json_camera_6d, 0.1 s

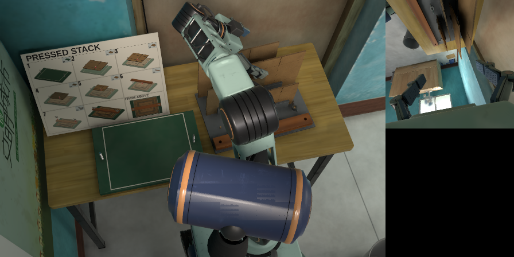R 177 -210 1304, 66 16 74, -28 -86 44, 138. Camera 2163, 0 -45 -89
{"arm": {"position": [0.177, -0.210, 1.304], "rotation": [-0.703, 0.491, 0.515, -0.278, -0.856, 0.437], "gripper": 0.138}}

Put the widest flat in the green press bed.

{"arm": {"position": [0.174, -0.218, 1.312], "rotation": [-0.703, 0.489, 0.516, -0.277, -0.856, 0.436], "gripper": 0.098}}
